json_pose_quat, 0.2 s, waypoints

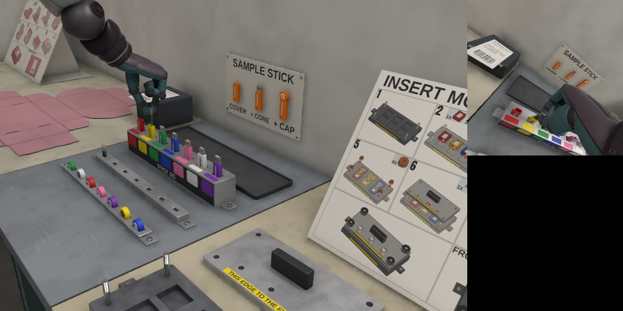R 602 110 121, 5 -1 -100, 100 -8 5, 0, tips 15 40 124, 16 55 126, 7 45 65, -10 42 57, -22 41 52. Base. Camera 145 -735 447, 58 70 -42, 78 -63 1
{"arm": {"position": [0.602, 0.110, 0.121], "rotation": [0.020, 0.735, 0.678, 0.018], "gripper": 0.000, "thumb": [0.015, 0.040, 0.124], "index": [0.016, 0.055, 0.126], "middle": [0.007, 0.045, 0.065], "ring": [-0.010, 0.042, 0.057], "little": [-0.022, 0.041, 0.052]}, "base": [0.000, 0.000, 0.000]}

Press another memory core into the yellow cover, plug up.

{"arm": {"position": [0.602, 0.110, 0.114], "rotation": [0.020, 0.733, 0.680, 0.018], "thumb": [0.016, 0.046, 0.122], "index": [0.017, 0.049, 0.124], "middle": [0.007, 0.045, 0.064], "ring": [-0.010, 0.042, 0.058], "little": [-0.021, 0.040, 0.053]}, "base": [0.000, -0.001, 0.000]}
